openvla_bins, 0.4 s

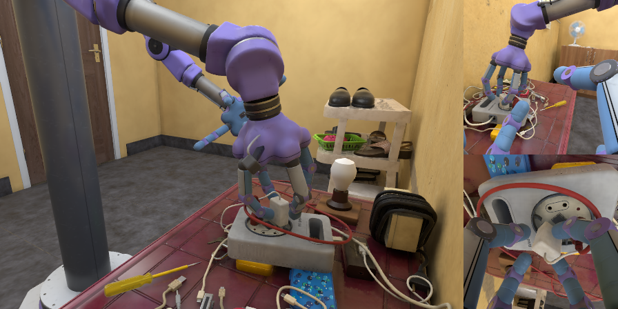R 99 93 548, 25 89 38, -40 -27 88, 46, tips 0 -32 179, 34 0 179, 0 33 179, -32 0 179. L 15 -108 759, -15 10 -98, -61 -79 1, 56, tips 0 38 179, 146 0 158, 0 -38 179, -146 0 158. Camera 893, 1 -96 -29

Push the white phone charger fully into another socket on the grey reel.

128 128 128 128 128 128 58 128 129 128 128 128 128 128 128 127 128 128 128 128 128 128 128 128 128 74 128 128 128 128 128 128 128 128 128 128 128 128
